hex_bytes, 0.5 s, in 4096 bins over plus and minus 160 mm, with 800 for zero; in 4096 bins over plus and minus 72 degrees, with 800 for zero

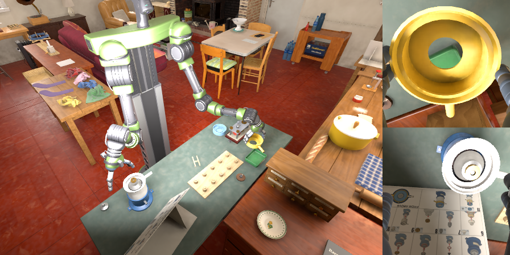R -367 809 573, 0 100 0, 44 0 90, 126, tips 0 -75 145, 12 74 147, -12 74 146. L 414 994 993, 0 100 1, 98 0 22, 117, tips 0 67 146, 12 -67 147, -12 -67 147. Base. Camera 1875, -2 66 75, 100 3 0

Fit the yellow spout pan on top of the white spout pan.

8027FC80280080080000F80080080080080080080080080069556D7B07FF8018C4310800800800800800800800800800800800800
